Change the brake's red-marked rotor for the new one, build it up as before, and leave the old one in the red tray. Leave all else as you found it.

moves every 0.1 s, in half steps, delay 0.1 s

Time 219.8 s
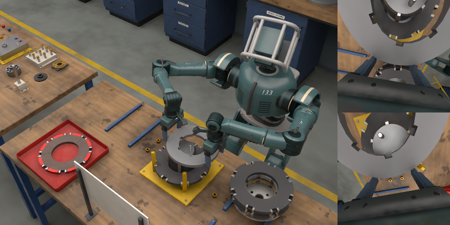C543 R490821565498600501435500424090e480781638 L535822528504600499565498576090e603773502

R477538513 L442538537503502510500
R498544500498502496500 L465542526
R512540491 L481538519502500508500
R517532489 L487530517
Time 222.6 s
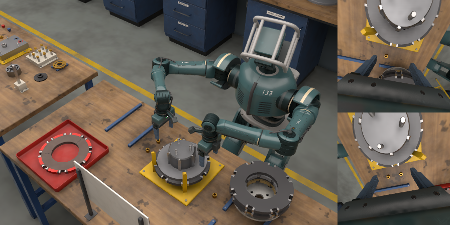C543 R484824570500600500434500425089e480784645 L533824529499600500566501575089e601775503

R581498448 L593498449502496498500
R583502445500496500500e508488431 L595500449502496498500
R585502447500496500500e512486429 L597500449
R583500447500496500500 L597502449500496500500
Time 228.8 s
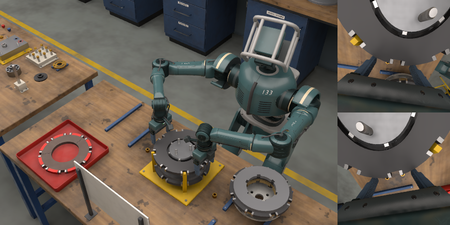C543 R478839576498600502431500428090e480790650 L527839529503600498570500571090e596782505

R517550487 L487548517
R517544487 L489540517
R513528489 L491526517504498506500
R510514493 L495512512
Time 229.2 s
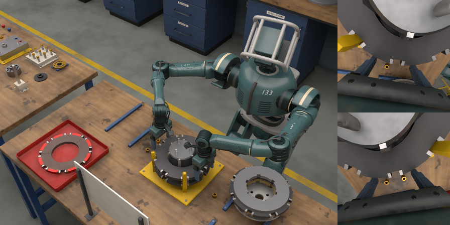C543 R478851576498600502430500428090e480794650 L527851529502600498570500571090e596787505

R500500502 L504504502
R491494511 L514496491
R489468513e501484514 L513470489
R494436506e498470506 L506438494
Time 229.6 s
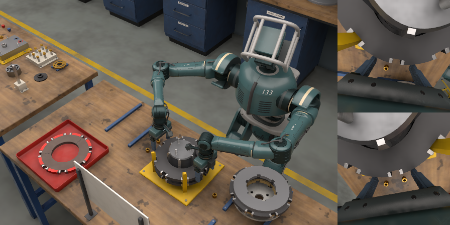C543 R477850577500600500430500428089e480793653 L528850528500600500570500571089e599786503

R498412502 L500412498
R504400498 L504398498
R519406485 L520404491502498500500
R539426472500498500500 L541426482502496500500
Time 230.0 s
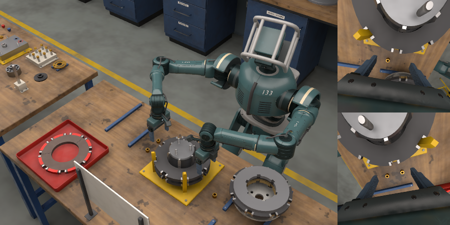C543 R478831577500600500430500429089e480786651 L529831528500600500570500571089e602776503

R562458455500494500500 L564460470500496500500
R579486444500494500500 L582488461500494500500
R587500437502494500500 L590498457500494498500
R589500437500494498500 L592500457500494498500
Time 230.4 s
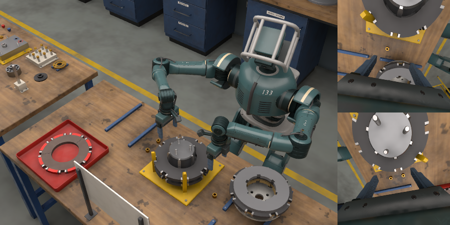C543 R492823567500600500433500426089e480783637 L545823521499600500567501574089e618774495

R589500439500494498500 L592500457502494500500
R589500439500494500500e518486419 L592500459502494500500
R589500437500492500500 L594500457500494498500
R589500437498494500500 L592500457500494498500
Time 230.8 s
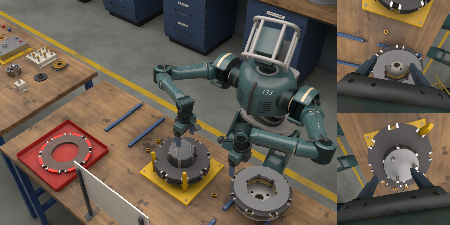C543 R512823553500600501436500423089e484780619 L565823511499600500564500577089e640776491

R589500437498494500500 L592500457500494498500
R589500439500494500500 L592500457500494498500
R591500439500494500500 L592500457500494500500
R591500439498494498500 L592500457502492500500
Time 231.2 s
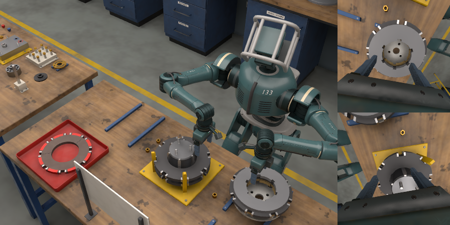C543 R532823540500600501440500420089e494779600 L585823501500600500560500580089e662779493

R589500437498492498500 L592500459502492498500
R587502439500492500500 L590504459500494498500
R583520443500494500500 L584520459500496500500
R572540452498496500500 L572540466500496500500
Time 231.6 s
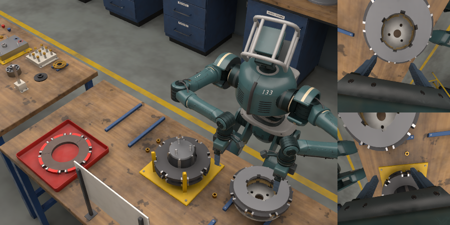C543 R549823528500600501444501417089e504778588 L603824493500600500556500583089e677783498

R544552470 L545550480
R517548487 L520548491500498498500
R504530496 L504530498
R500510500500498500500 L500510500
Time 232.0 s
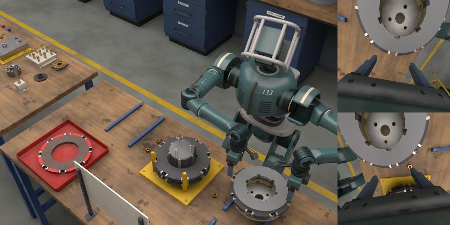C543 R560834521500600500445500416089e513783580 L614834488500600501554499584089e687787503

hold
hold
R500500500
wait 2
R500524500 L498524498
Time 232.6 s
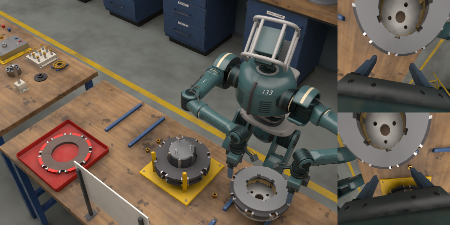C543 R560834521500600500446500416089e513783580 L613835488500600500554500584089e687787503

R500550500500498500500 L498548496498498500500
R502564500 L498562498
R504562500 L496560502500498500500e496504500
R512542495 L486540507e490500495
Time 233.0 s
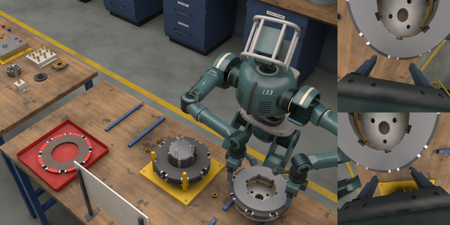C543 R560845521500600500447500415089e513789579 L613845488500600500553500585089e686789503

R519516487 L479516511e483500491
R519496487 L481496511e486494493
R517482489 L483482511e490496493
R520456491 L481456511e494492496
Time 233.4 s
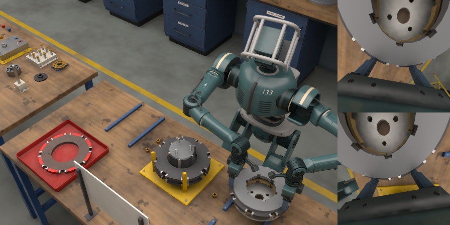C543 R561849519498600502447500415090e516790578 L611848488502600499553500585089e684788501

R520426493496500494500 L479430513e494482496
R512404499 L471406518e483478491
R500396506496502494500 L457398524502502506500e469474484
R479408519496504494500 L434410536502504506500
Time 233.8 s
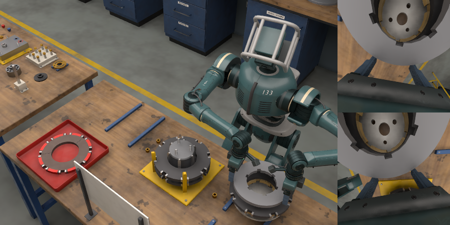C543 R560836520497600502447500415090e515784578 L610836489503600499552499585090e683786501

R460426532496504492500 L412428547502504508500
R444454543496506492500 L399454556502506508500
R438474547496506492500 L391474560502506508500
R434486548496506492500 L389488562502506508500e397472478
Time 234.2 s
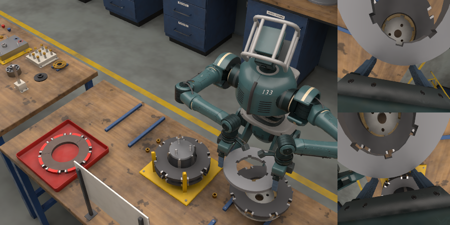C543 R545822530497600502444500417090e501777591 L594822497503600499555499583090e664779493

R434490548496506492500 L387492562502506508500
R432490548496506494500 L387492562502506508500
R432490548496506494500 L387492564502506508500
R432492548496506494500 L387492564502506508500
